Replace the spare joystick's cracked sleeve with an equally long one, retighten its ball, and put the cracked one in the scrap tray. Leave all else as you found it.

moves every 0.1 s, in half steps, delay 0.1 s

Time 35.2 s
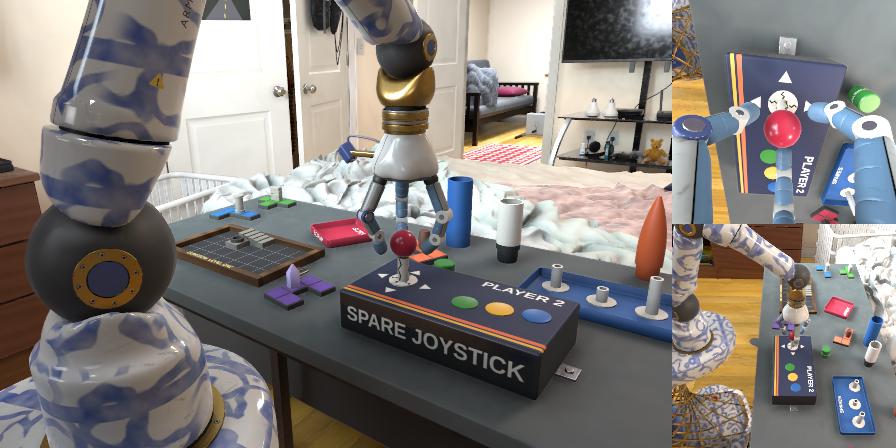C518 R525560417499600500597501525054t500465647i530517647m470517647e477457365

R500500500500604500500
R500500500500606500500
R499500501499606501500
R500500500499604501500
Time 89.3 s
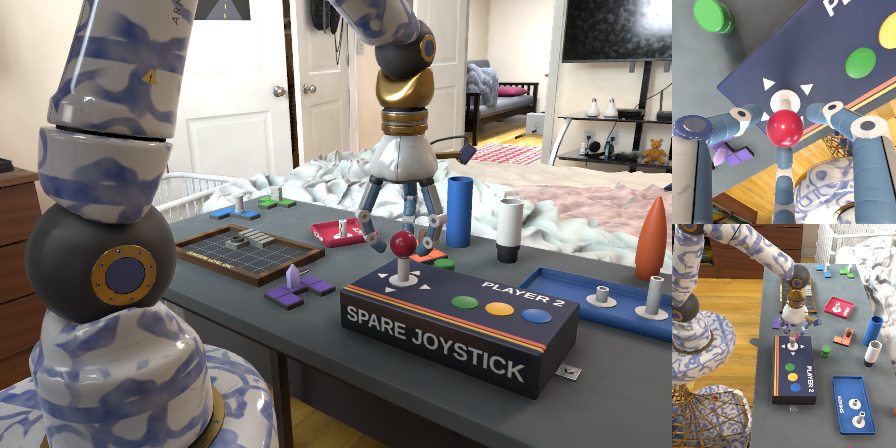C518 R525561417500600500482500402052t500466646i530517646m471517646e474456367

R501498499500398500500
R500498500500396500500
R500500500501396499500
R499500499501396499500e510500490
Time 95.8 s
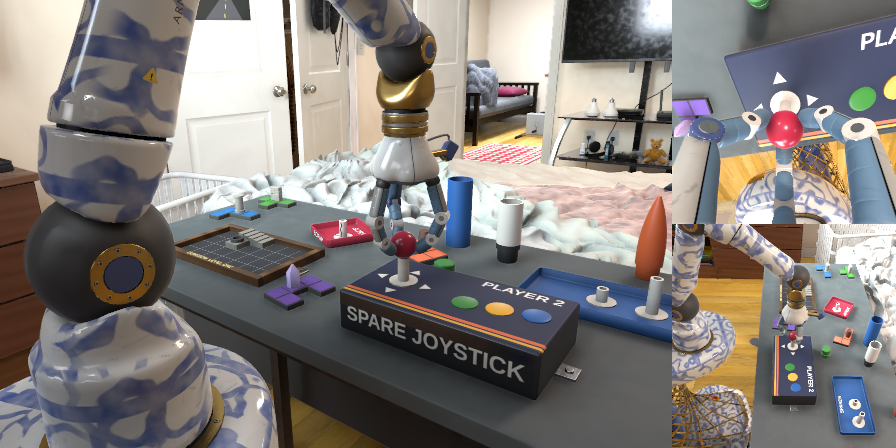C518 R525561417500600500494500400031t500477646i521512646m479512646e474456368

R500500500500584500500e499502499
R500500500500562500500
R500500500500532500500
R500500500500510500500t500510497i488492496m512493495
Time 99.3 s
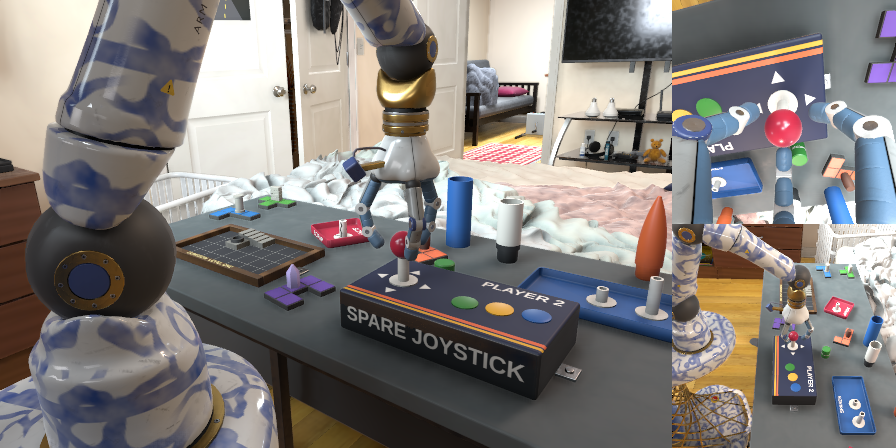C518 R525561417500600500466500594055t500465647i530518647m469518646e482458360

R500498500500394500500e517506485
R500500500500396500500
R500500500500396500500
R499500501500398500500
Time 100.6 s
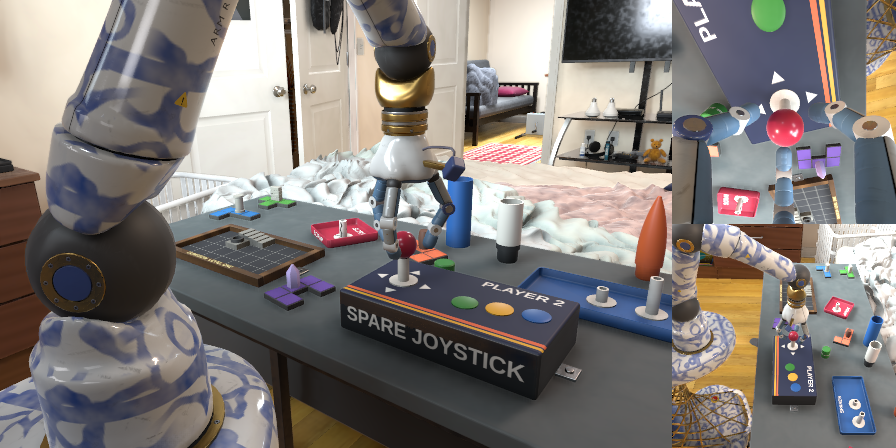C518 R525561417500600500400500495049t500468647i528516647m471516646e488459356

Rt500508500i490494500m510494500
R500500500500502500500t500505500i495498500m504498500
Rt500501500i499500500
Rt500506498i494497497m505497498
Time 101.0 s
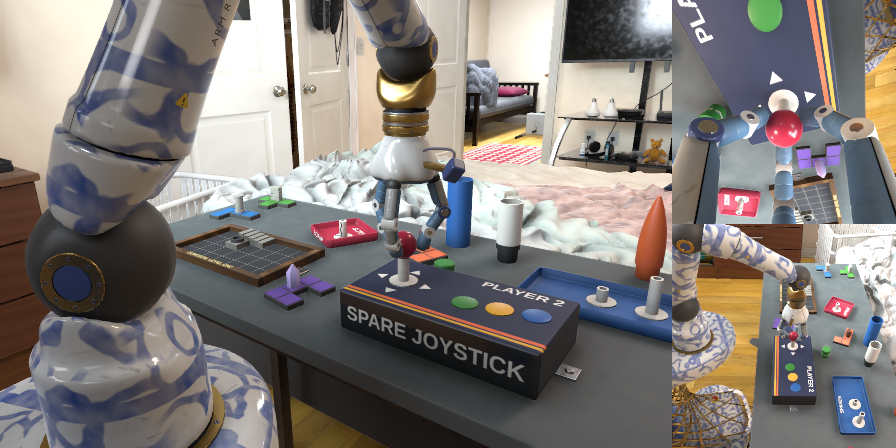C518 R525561417499600500400499496035t500475647i522513647m478512647e488460356

R500500500500502500500t500511496i488493494m511494495
Rt500514494i484491492m515491493
R500500500500508500500t500511495i487492494m512493494
R500498500500518500500t500508496i490494495m509495496
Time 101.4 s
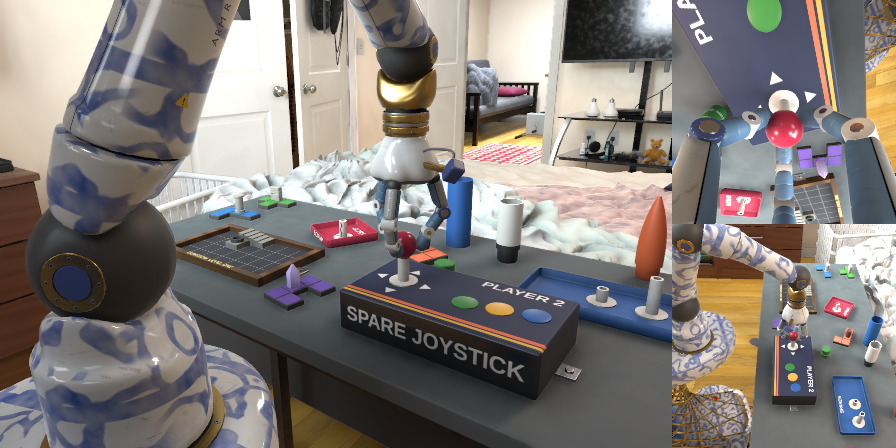C518 R525561417499600500400499499031t500477646i521512646m480512646e488460356

R500498500500534500500t500508497
R500498500499552499500
R500498500497576500500e492496509
R500498500499594501500t500509497i489493496m509494496
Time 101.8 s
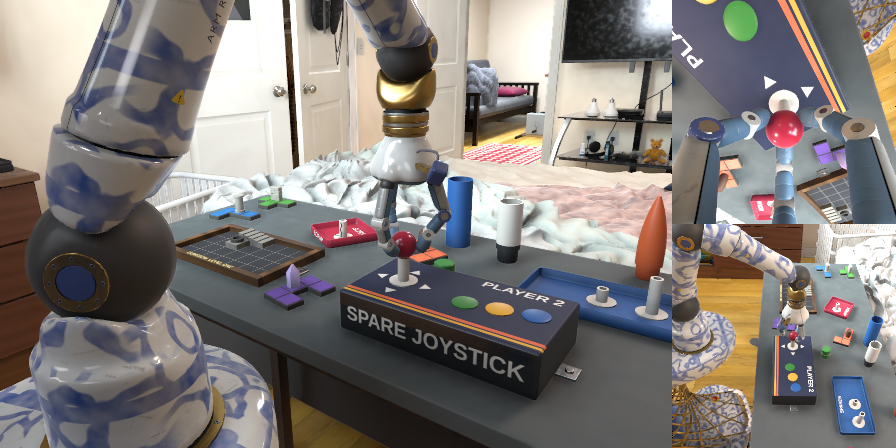C518 R525561417499600500407500538032t500476647i521512646m480512646e486459357

R500500500500604500500t500511496i487493495m511493495
R499500501499606499500t500512495i485492493m512492494
R500498500499606501500i485491493m513492494
R500498500499606501500
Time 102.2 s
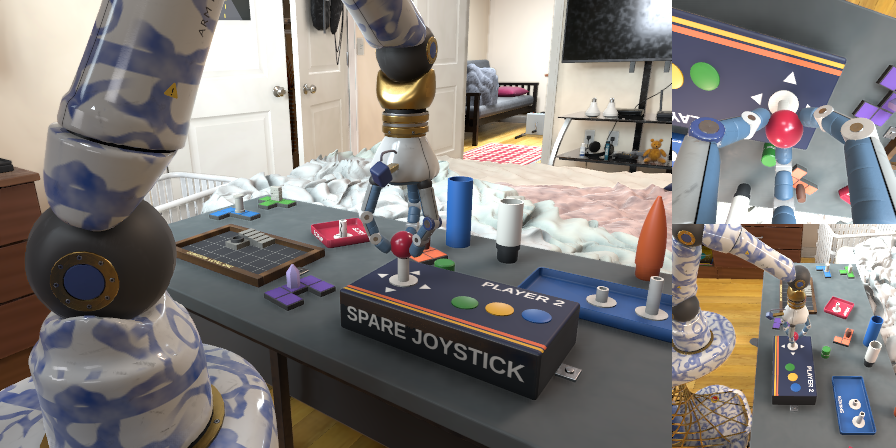C518 R525561417499600500462500592031t500476646i521512646m480511646e483458360

R499498501500606500500
R499498501499604499500
R499498501499604501500
R500500500499606501500
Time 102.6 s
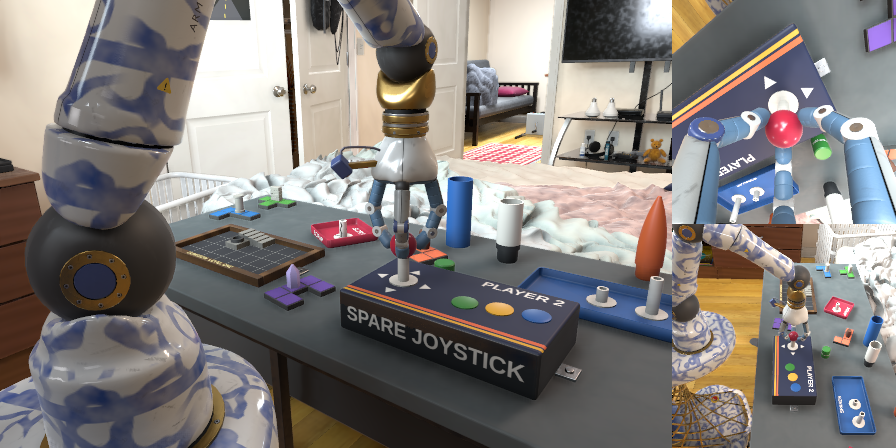C518 R525561417500600500530500595031t500476647i521512646m480511646e480457362

R500500500499606501500
R499498501499606501500e497500503
R499498501499606501500
R499500501499606499500
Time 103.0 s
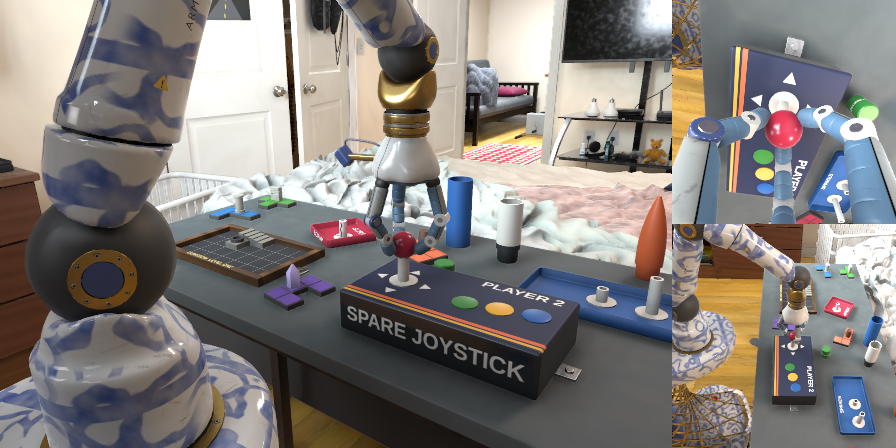C518 R525561417499600500589501545031t500476647i520512646m479511646e479457364

R500500503499604499500
R500498503499604501500
R500498503499606501500
R499500501500606500500
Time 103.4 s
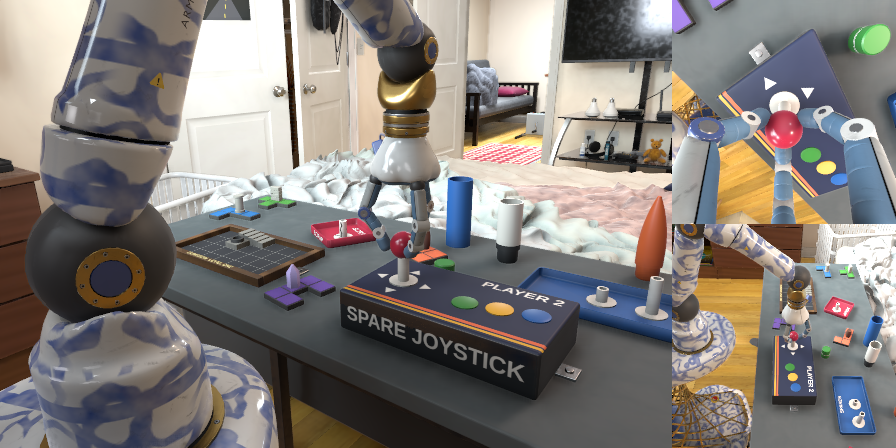C518 R525561417499600499591501458031t500476646i520512646m479511646e477457366

R499500501500606500500
R501500501499604501500
R501500501499604501500
R500500503499606501500i487490494m514493494
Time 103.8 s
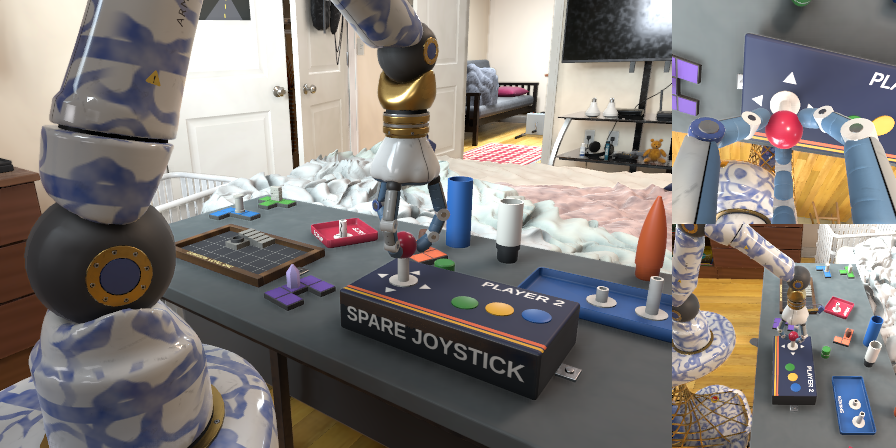C518 R525561417499600500534500406031t500477646i520512646m479511646e475457367

R500500503499606501500
R501500501497602500500
R500500500499584499500
R500500500500562500500e500500497
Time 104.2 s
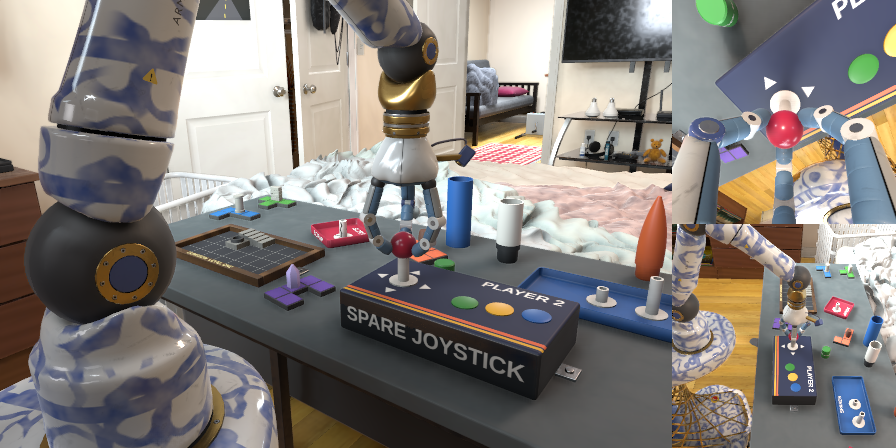C518 R525561417499600499468499405031t500477646i521512646m480512646e474457369

R501500501500534500500
Rt500510496i488492494m511493495
Rt500509497i490492495m509494496
Rt500510496i488491494m511493495
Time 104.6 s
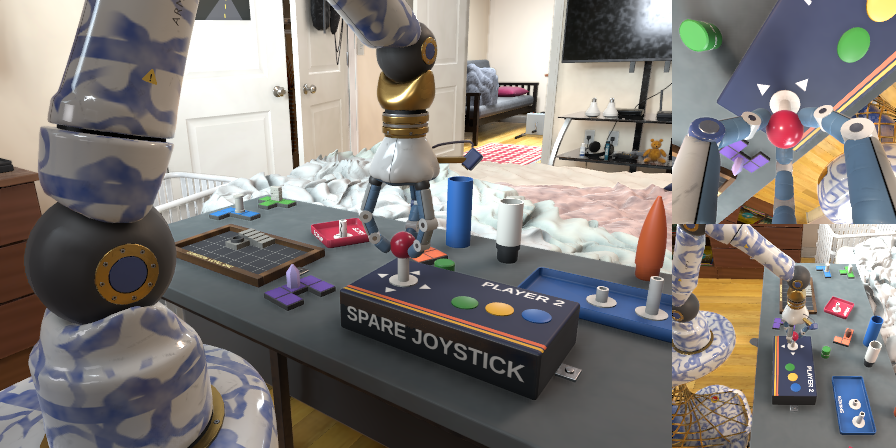C518 R525561417500600500448499414032t500477646i521512646m479512646e474457369

Rt500508497i490493496m509494496
Rt500503499i497498499m503498499
Rt500499500i501500500m499500500
R500500500t500498500i501500500m499501500
R500500500501496501500t500498500i501500500m499501500
R500500500500490500500t500498500i502501500m498501500
R500500500500480500500t500494500i505503500m495502500
R500500500500462500500t500491500i508505500m492504500
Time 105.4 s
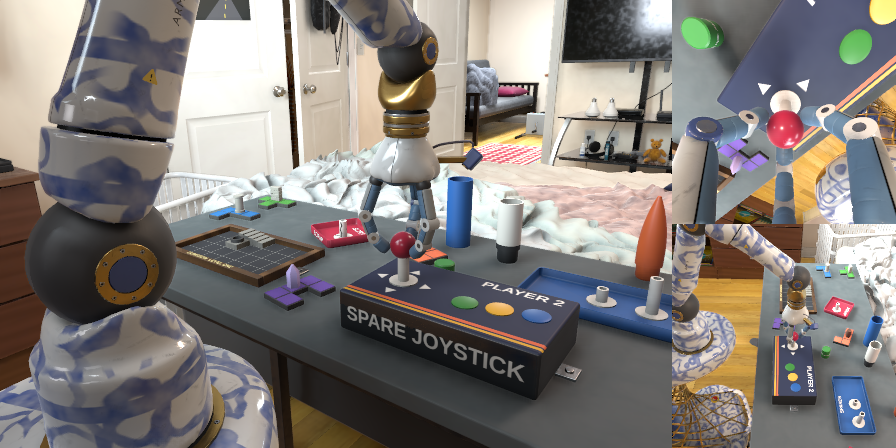C518 R525561417500600500453500412038t500474647i524514647m477514646e474457368

R500500500500442500500t500492500i506504500
R500500500501418499500i504502500
R500498500503400500500
R501498499503394500500
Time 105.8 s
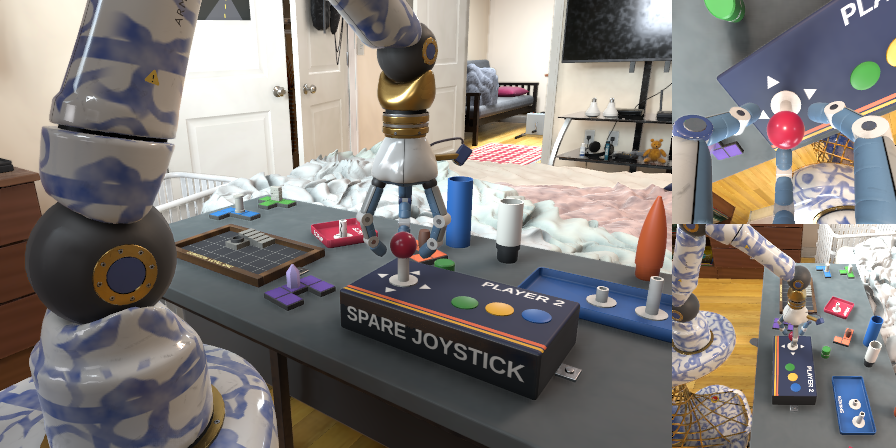C518 R525561417500600500502500400054t500465647i530518647m470517646e475457368

R500500500501392499500
R500500500501390499500
R500500500500392500500e512500490
R500500500500392500500
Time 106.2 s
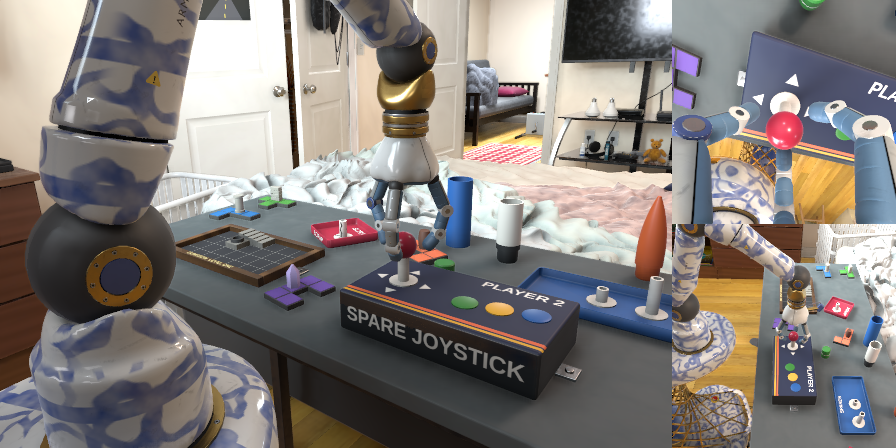C518 R525561417500600500575500433055t500465647i531518647m470518646e477457366

R500498500503390500500
R500498500503390500500
R500500500501390499500
R500500500500392500500
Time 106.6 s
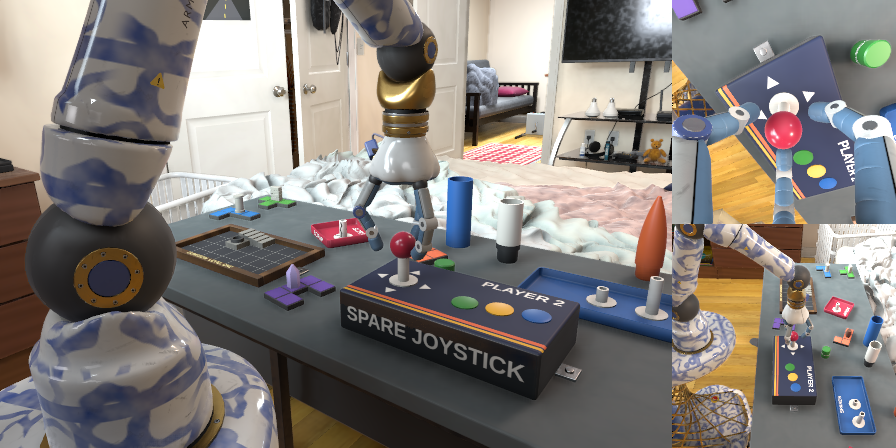C518 R525561417500600500600500510055t500465647i531518647m470518646e478457364

R500500500500392500500
R500500500501390501500
R500500500501390501500e512502487
R500498500501392499500
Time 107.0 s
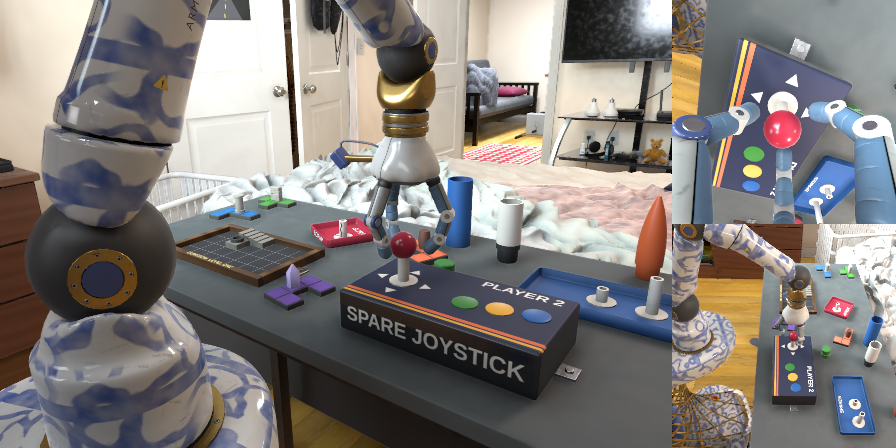C518 R525561417499600500560501580055t500465647i531518647m470518646e480457363

R501498499501392499500
R500500500500390500500
R500500500500390500500
R500500500503392500500e515504484
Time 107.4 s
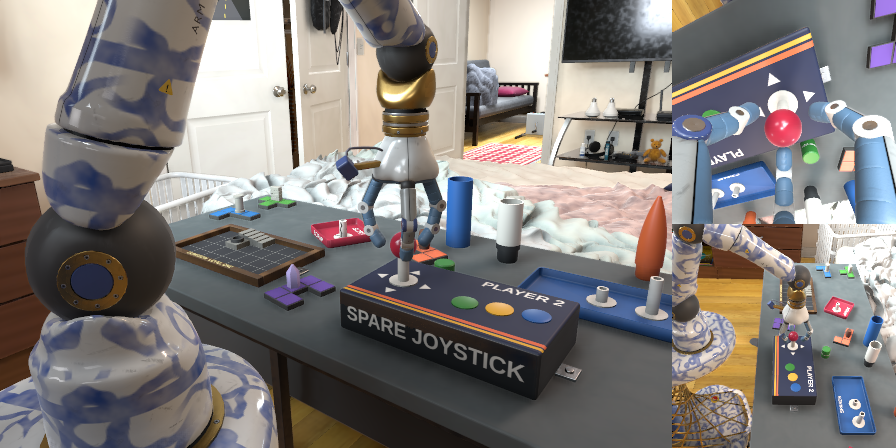C518 R525561417499600499482500598055t500465647i531518647m470518646e482458361

R500500500503392500500
R500500500500392500500
R500498500500392500500
R500498500501392501500
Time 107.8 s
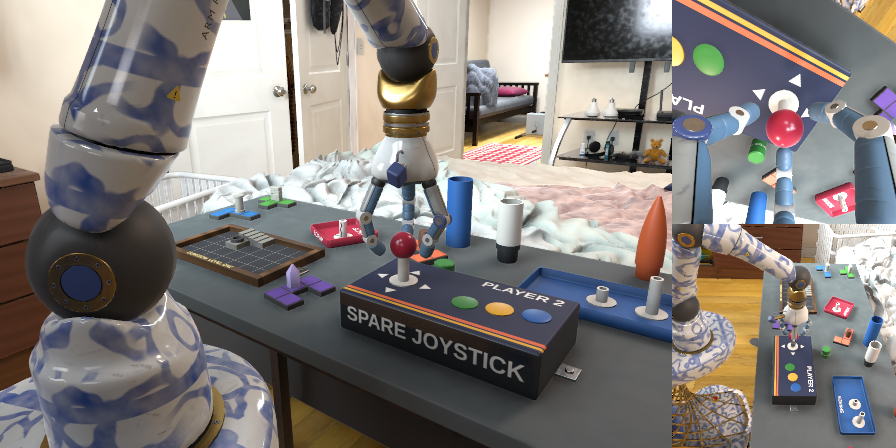C518 R525561417499600500416500554055t500465647i531518647m470518646e486459358

R500500500503394500500e521506481
R500500500501412499500
R499500499500438500500
R500500500500468500500
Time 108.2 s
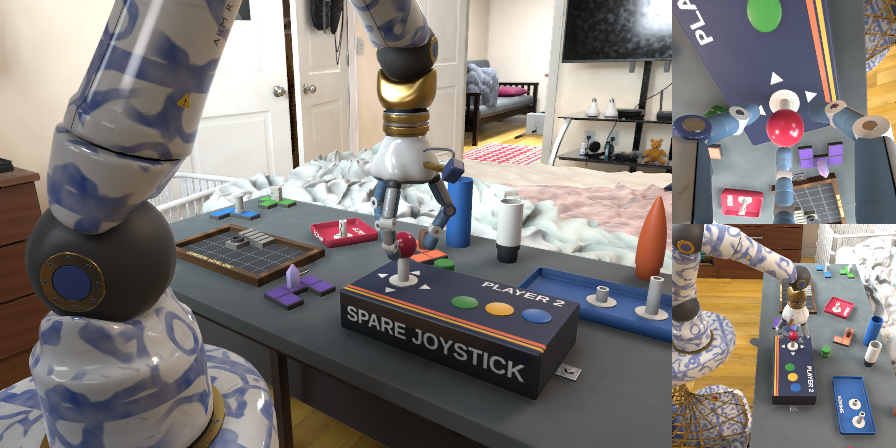C518 R525561417499600500400499491055t500465647i531518647m470518646e489460355

hold
hold
R500500500500500500500t500503500i497499500m502499500
R500500500501500499500t500509500i492496500m507496500
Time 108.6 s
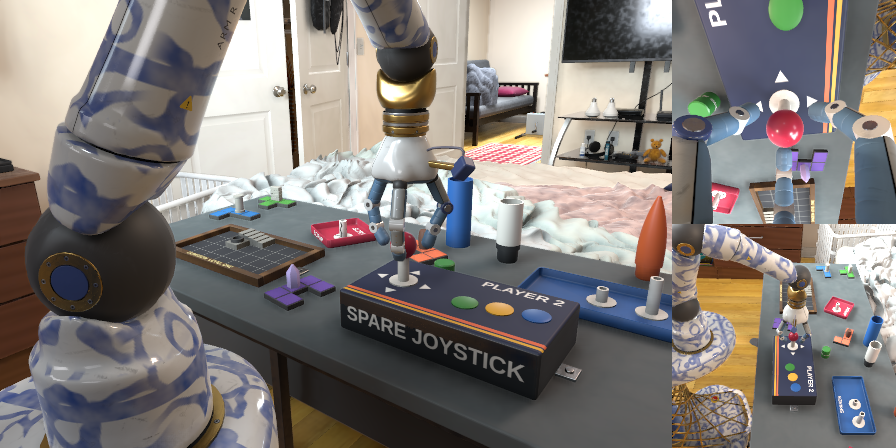C518 R525561417499600500403499477054t500465647i530517647m470518646e490460355

Rt500512500i489494500m510494500
R499498499500502500500t500508500i491494500m510494500
Rt500504499i495497498m505497499
R500500500500502500500t500507497i491495496m508495497
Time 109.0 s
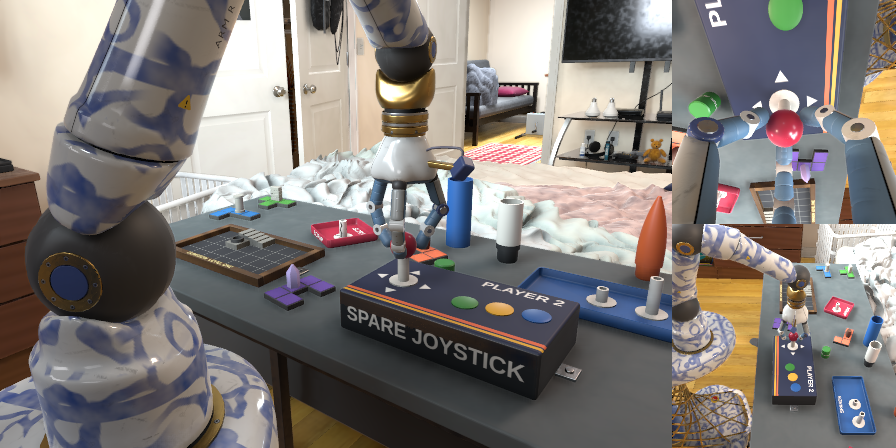C518 R525561417500600500403500478034t500475647i522513647m478512647e489460354

Rt500508496i490494494m509495495
R500498500500502500500i490494496m508495496
R500498500500508500500
R500498500500518500500
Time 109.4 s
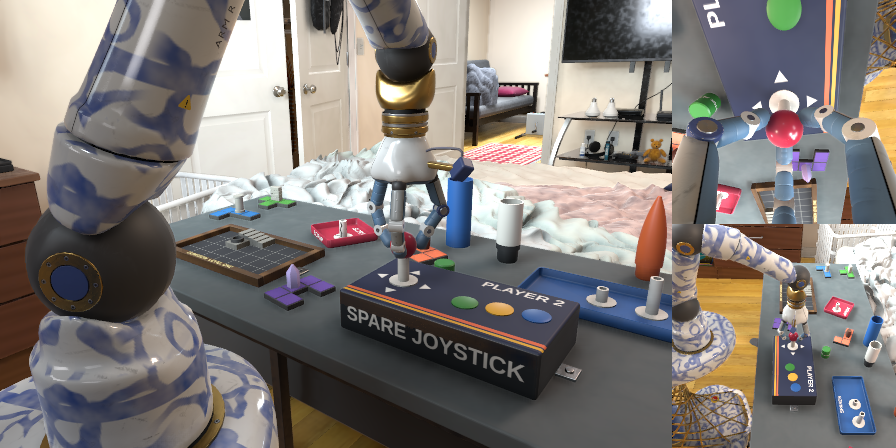C518 R525561417500600500402500479032t500476646i521512646m479512646e489460355

R500498500500534500500
R500498500500552500500
R499498501500576500500
R499498501500596500500t500508497i490494495m508495496
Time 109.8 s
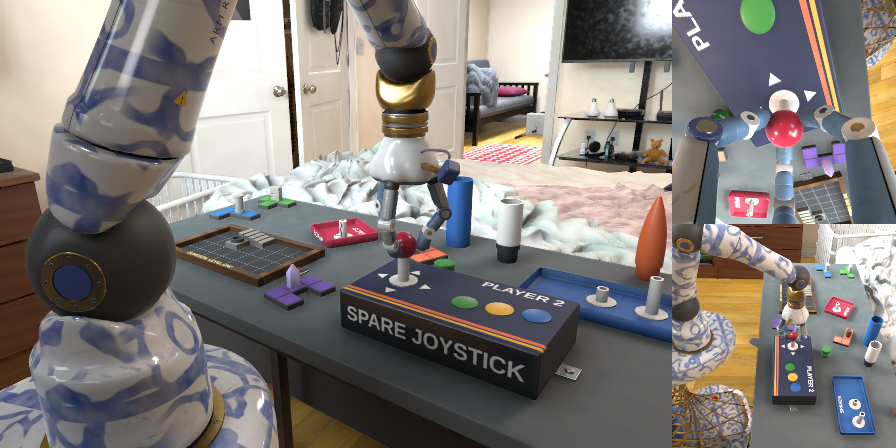C518 R525561417500600500402500520032t500476646i522512646m479512646e486459357

R500498500499606501500t500509497i488494495m509494496
R500498500499608501500t500510496i486493494m511493495
R500498500500608500500t500511496
R499498501500608500500
